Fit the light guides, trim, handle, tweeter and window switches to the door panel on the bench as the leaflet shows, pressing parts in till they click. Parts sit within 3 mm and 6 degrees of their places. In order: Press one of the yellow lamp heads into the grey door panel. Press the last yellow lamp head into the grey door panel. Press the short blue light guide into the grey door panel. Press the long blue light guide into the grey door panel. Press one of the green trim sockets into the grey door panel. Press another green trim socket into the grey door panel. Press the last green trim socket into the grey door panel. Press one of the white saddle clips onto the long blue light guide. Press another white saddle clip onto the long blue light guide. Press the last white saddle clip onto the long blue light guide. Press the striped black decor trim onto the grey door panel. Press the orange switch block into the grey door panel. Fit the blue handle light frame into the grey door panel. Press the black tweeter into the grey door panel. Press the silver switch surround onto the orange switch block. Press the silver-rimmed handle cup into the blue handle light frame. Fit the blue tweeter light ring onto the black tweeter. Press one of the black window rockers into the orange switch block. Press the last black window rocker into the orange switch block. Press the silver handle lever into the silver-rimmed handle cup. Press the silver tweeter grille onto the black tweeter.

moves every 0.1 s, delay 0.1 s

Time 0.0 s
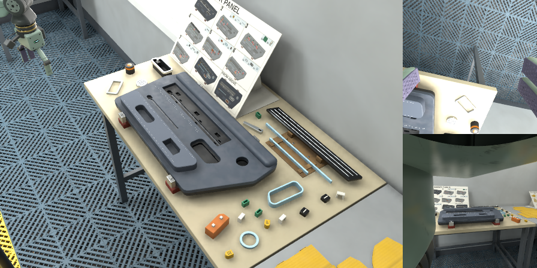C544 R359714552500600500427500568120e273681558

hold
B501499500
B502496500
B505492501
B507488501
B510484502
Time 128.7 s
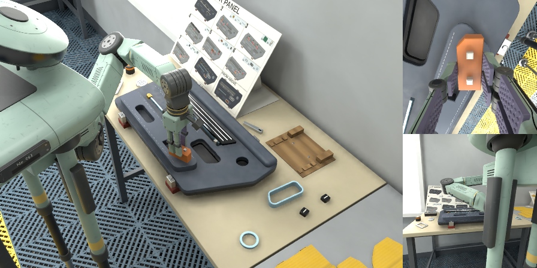C544 R482739482501600499438500421031e429696551

R483501532501524501500e452493501
R489502520500516500500e471502501
R495505511500509500500
R499506504
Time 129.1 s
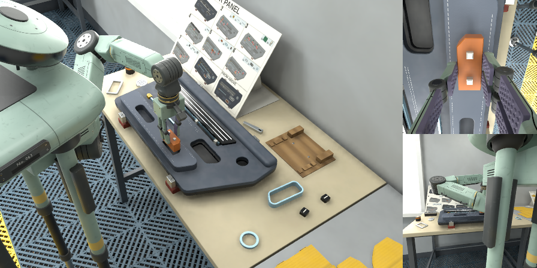C544 R475739494500600499416500445031e409696552

R500504501
hold
R500500500
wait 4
R500501500
hold
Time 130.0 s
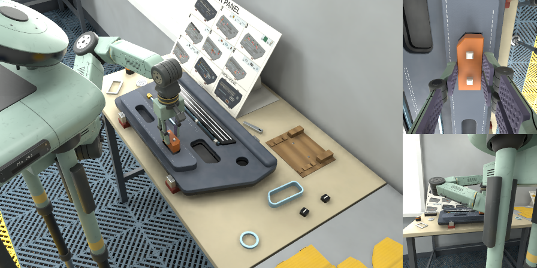C544 R475741495500600500416500446031e408697553

hold
hold
R500501500501501500500
R500503500
R500505500
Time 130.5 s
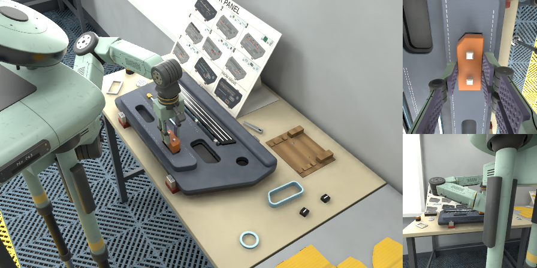C544 R475741495500600500416500446031e408697553

R500506500
R500507500
R500509500
R500510500
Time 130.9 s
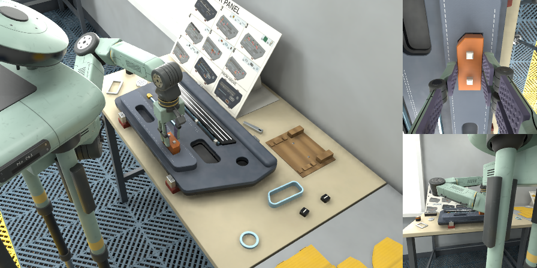C544 R475744495500600501415500447031e408698553

R500510500
R500510500
R500510500
R500510500
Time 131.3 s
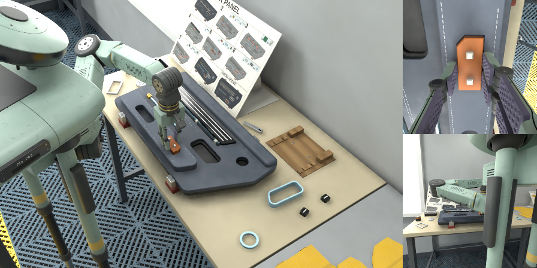C544 R475748495500600500415500447031e408700553

R500513500
R500513500
R500512501
R500505501
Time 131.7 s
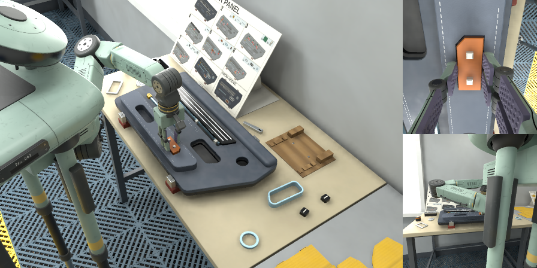C544 R475749495500600501416501446031e408701554

R500499500
R500498500
hold
hold
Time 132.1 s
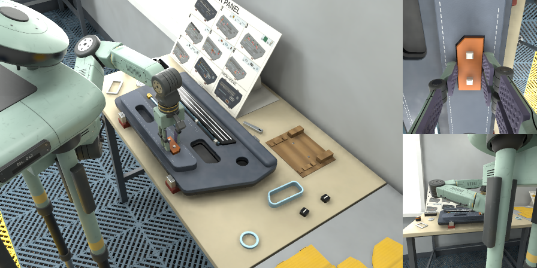C544 R475749495500600501416501447031e407701553

R500498500500500501510
R500498500500500501509
hold
hold
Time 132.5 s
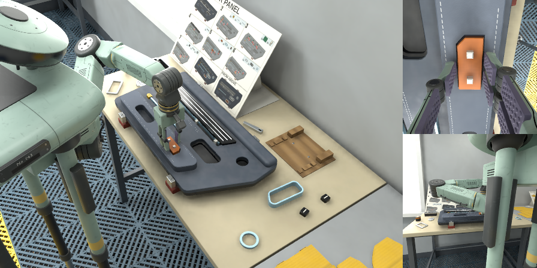C544 R475748495500600501416500446039e408700553

R500496500
R500488500
R501482500500501500526
R502478499
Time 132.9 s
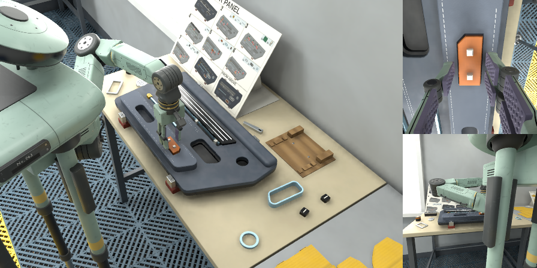C544 R475745495500600501415500447040e408699553

R508481497500504500500
R518491493500509500500
R531499487500515500500
R543501482500522500500
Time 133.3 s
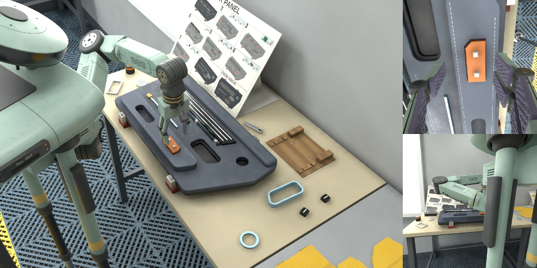C544 R481739493500600500411500455066e413696552

R551500478500526500500
R556500476500529500500
R559501475500530499500e561500479
R560501475500531499500e553490474
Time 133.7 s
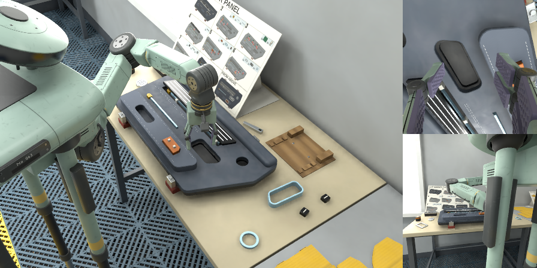C544 R503739483499600500400499493066e439696548

R561500474500531499500e552492470
R560500475500530499500
R559501476499531499500
R560501475499531498500
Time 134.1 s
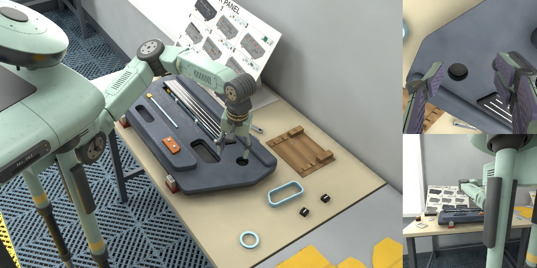C544 R528739473498600501407498537066e462694536

R561505474500531498500
R560512475500530498500
R556521477500529499500
R547530481500524499500
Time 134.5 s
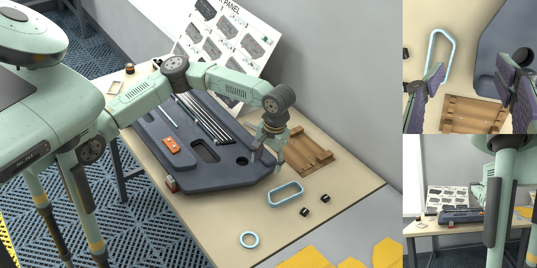C544 R554742462499600500433499574066e482698518

R535535486500518498500
R524535491500512498500
R514530495500507498500
R505521499
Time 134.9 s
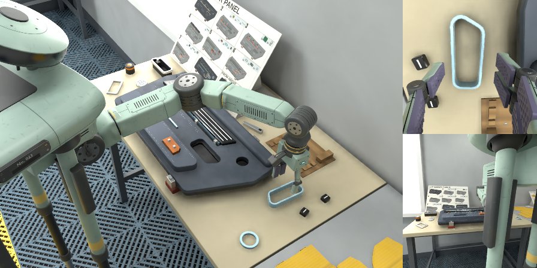C544 R567756457499600500452499588066e492705505

R501511501
hold
R500501500
hold
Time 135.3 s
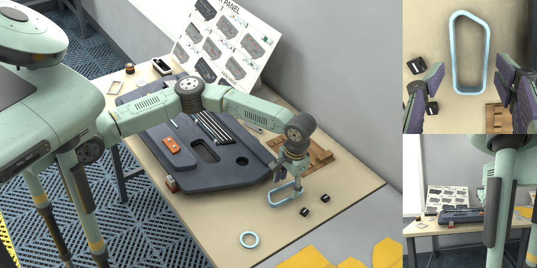C544 R568760457500600500453500588066e492708505

hold
R500504500
R500508500
R500511500
R500511500
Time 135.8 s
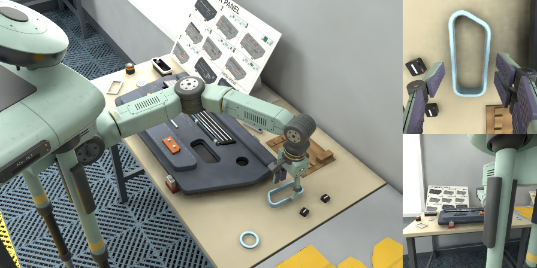C544 R568762457500600500453500588066e492709505

R500508500
R500505500500500500477
hold
hold
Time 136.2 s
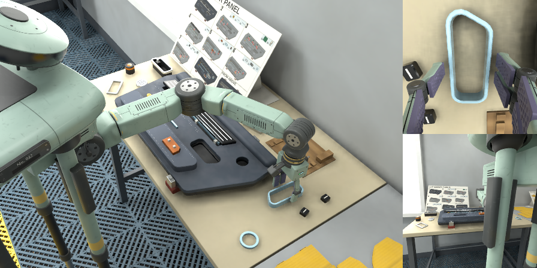C544 R568766457500600500453500588066e492711506

hold
hold
hold
hold
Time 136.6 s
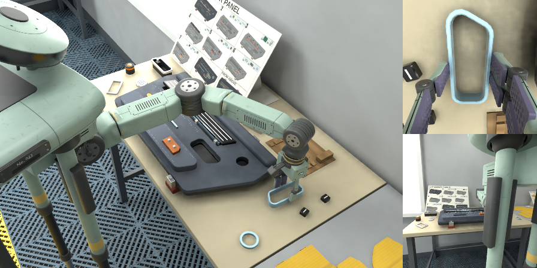C544 R568766457500600500453500588053e492711506

hold
R500499500
R500492500
R499483500
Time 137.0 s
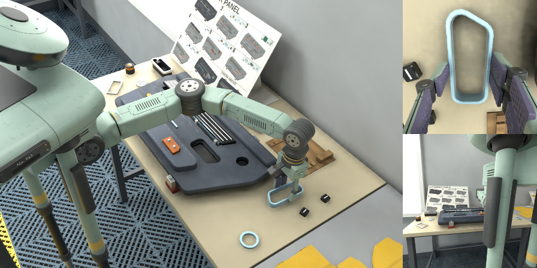C544 R568766457500600500453500588053e492711506

R495470502500497500500
R490459506500492500500
R480455513500485500500
R470458518500478501500
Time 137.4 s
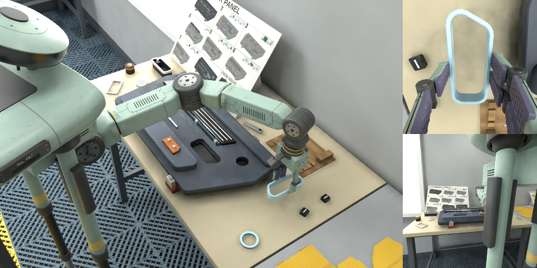C544 R566754458500600500448500586053e491705507

R461469524499471501500
R454480528499466501500
R450491531500463501500
R449497530500463501500
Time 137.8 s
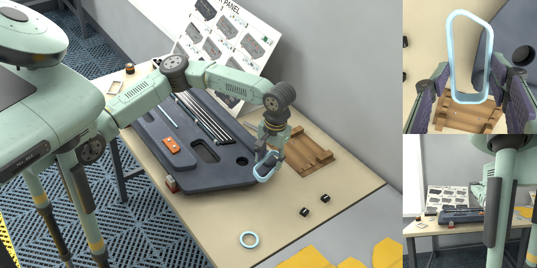C544 R550740467501600500419501559053e479697521

R448500531500462501500
R449500531499462502500
R449500531499462502500
R451502529500464501500
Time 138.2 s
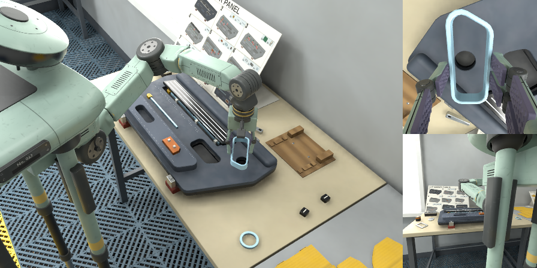C544 R528739480501600500400501507053e459693537

R454506528500466501500
R459512524499470501500e454502519
R470520518499478501500e467507513
R480525512500484501500e477509510
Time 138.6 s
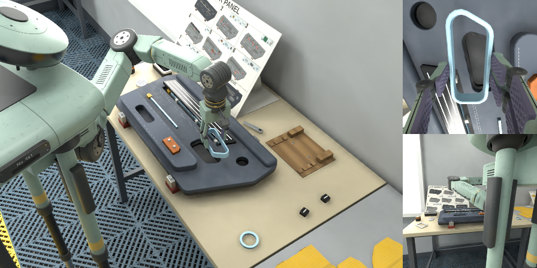C544 R509741491501600500409501459053e438691547

R490521506500492501500
R496514502500497500500
R499507501
hold
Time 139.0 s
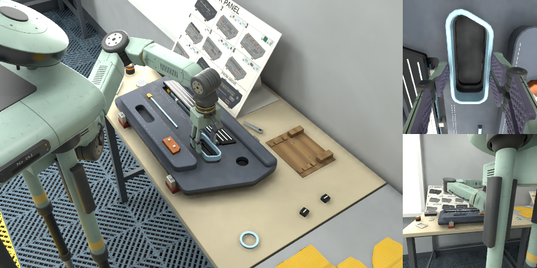C544 R503750495500600500416500446053e432694550

R500500500
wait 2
R500502500500500501500
R499504500
R499505500
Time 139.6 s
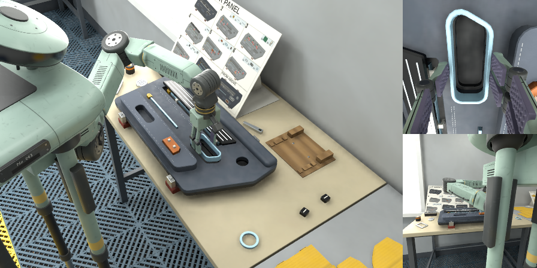C544 R503751495500600500416500446053e432695550

R499505500
R500506500
R500508500
R500509500
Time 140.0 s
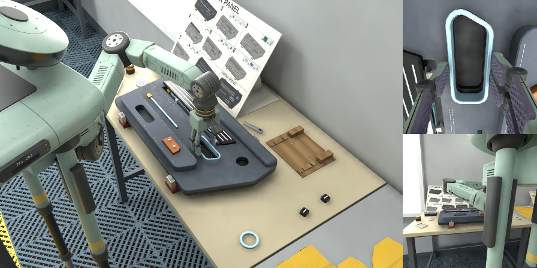C544 R503753495499600500416499446053e432696550

R500507500
hold
R500500500
R500499500
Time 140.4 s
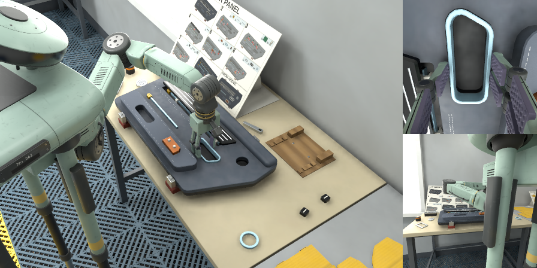C544 R503756495499600500416499446053e432697550

hold
hold
R500500500500500500510
R500500500500500500509
hold
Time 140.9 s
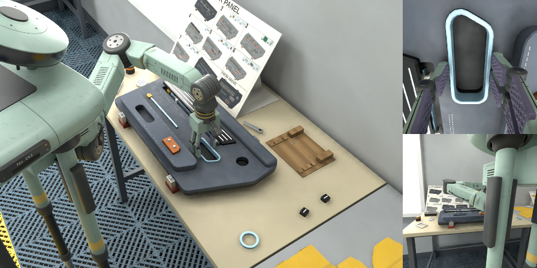C544 R503756495499600500416499446054e432697550

hold
hold
hold
R500496500
R500489500
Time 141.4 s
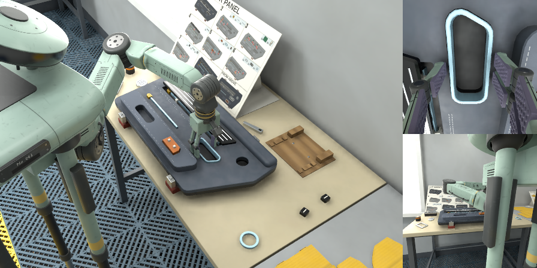C544 R503755495499600500416499446062e432697550

R500482500500500500490
R500477501
R498480505
R494490511
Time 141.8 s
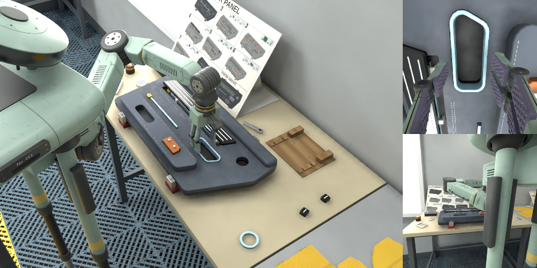C544 R503747495500600500416500446053e431694550

R487498521
R481500532
R476500541
R472500548
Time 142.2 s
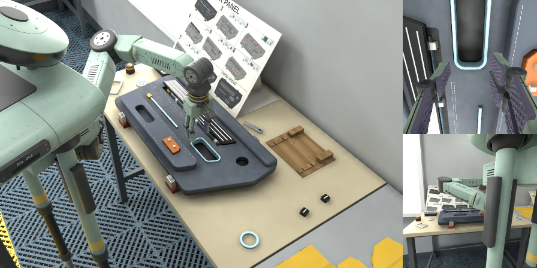C544 R496746506500600500416500446052e422694551

R469501551
R469500552
R469500552e452499493
R469500553e454495490
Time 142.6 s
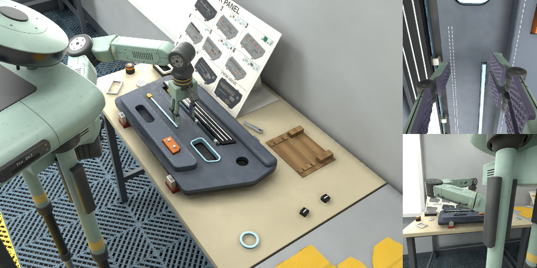C544 R483746527500600499416500446052e400700553

R469500551e461500490
R469500552
R469500553e468496488
R469500553e473490487
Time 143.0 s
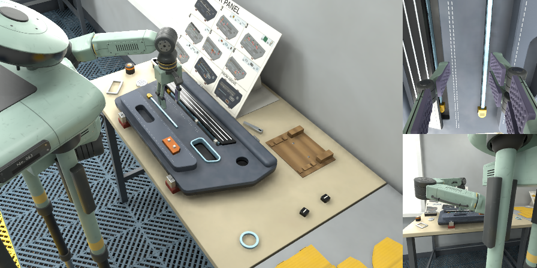C544 R470746549500600499416499446052e382700548

R469499552e477495489
R470500552
R469500553
R470500551
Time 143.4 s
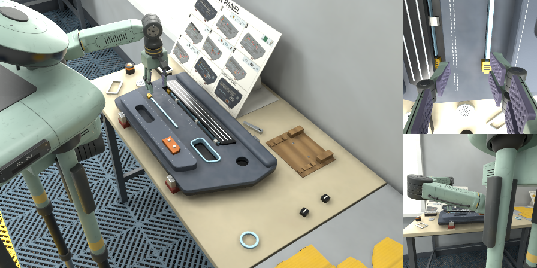C544 R456746572500600499416499446052e373699544

R469500551
R469500553
R470500552
R470500552
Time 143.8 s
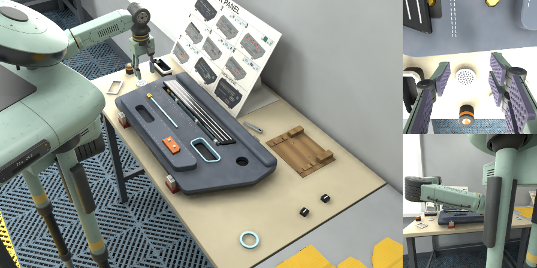C544 R442746594500600499416499446052e370701543

R470502552
R470504553
R473511548
R478519540
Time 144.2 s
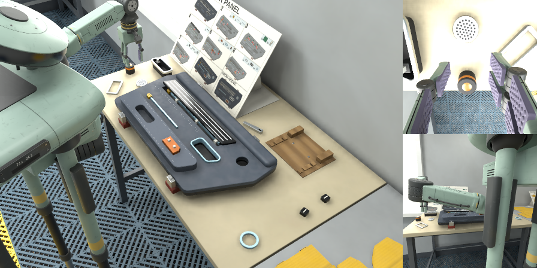C544 R429747616500600499416499446052e374702545

R483521531
R490517521
R495510512
hold
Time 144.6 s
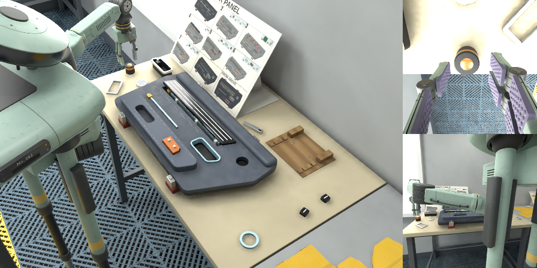C544 R422755627500600499416499446052e380706549

R501501501
hold
hold
R502505501
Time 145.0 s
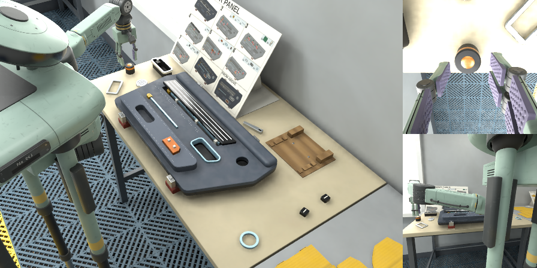C544 R422755628499600500416499446052e380707549

R503511501501500499500
R502515501
R500515500
R501512500
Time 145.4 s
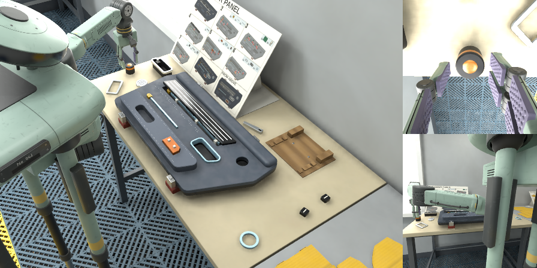C544 R423760628500600500416500446052e380709549

R501508501500500500477
hold
hold
hold
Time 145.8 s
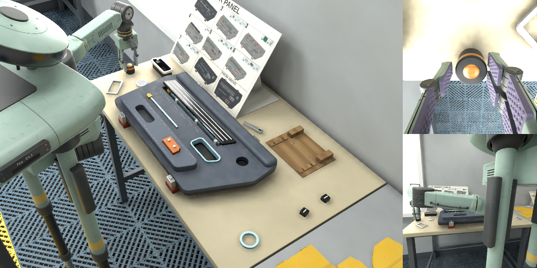C544 R423763628500600500416500446042e380710549

hold
hold
hold
hold
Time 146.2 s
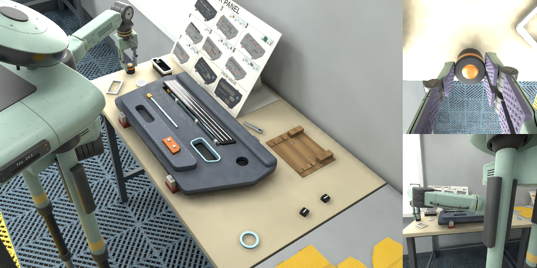C544 R423763628500600501416500446038e380710549

R500499499
R500492499
R501483498
R506469493
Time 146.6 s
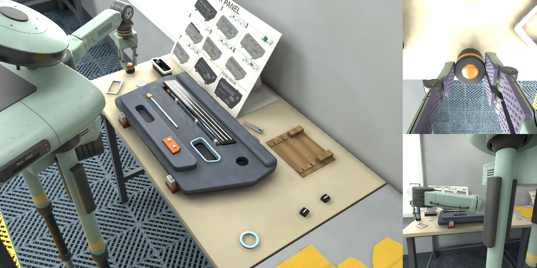C544 R423761628500600500416500446038e380710549

R512460485
R520461473
R527471464
R534484456
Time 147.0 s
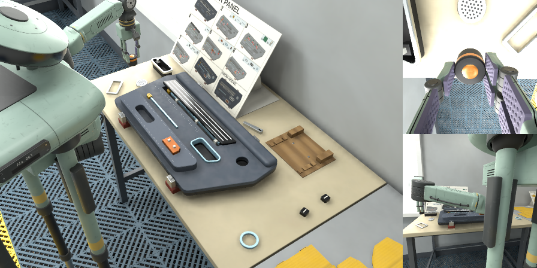C544 R429746620500600501416501446038e378703547

R538494450
R539499447
R540500447
R539500449
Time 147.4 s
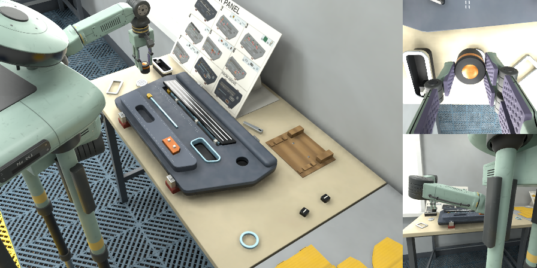C544 R445743599500600502416501446038e374699545

R540501448
R541501447
R540500448
R540500447
